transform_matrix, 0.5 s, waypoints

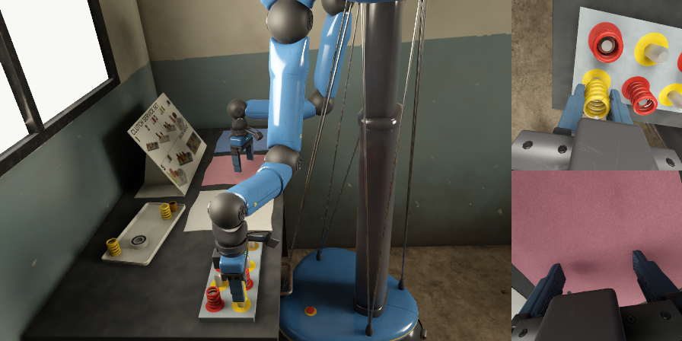R 390 10 830, 0 0 -100, 0 -100 0, 94. L 62 641 866, 0 0 -100, 37 -93 0, 33. Base. Camera -333 1206 1545, 43 -77 -48, -89 -44 -9
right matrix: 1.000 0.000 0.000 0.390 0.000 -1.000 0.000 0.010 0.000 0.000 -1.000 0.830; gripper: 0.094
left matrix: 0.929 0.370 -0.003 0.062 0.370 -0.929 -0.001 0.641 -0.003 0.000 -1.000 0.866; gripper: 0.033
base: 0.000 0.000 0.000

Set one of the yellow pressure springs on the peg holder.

right matrix: 1.000 0.000 0.000 0.390 0.000 -1.000 -0.001 0.010 0.000 0.001 -1.000 0.831
left matrix: 0.925 0.379 0.004 0.062 0.379 -0.925 -0.008 0.641 0.001 0.009 -1.000 0.854; gripper: 0.027
